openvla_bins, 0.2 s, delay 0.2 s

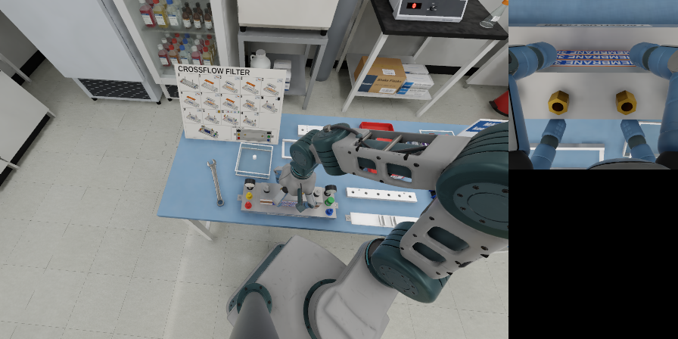R 128 77 685, 0 47 88, -65 -67 36, 100, tips 0 -60 157, 59 0 157, 0 59 158, -59 0 158. Base. Head 43 62. Camera 745, 0 -47 -89

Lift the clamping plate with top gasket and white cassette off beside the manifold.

128 128 128 128 128 128 159 128 128 128 128 128 128 128 128 128 128 128 128 128 128 128 128 128
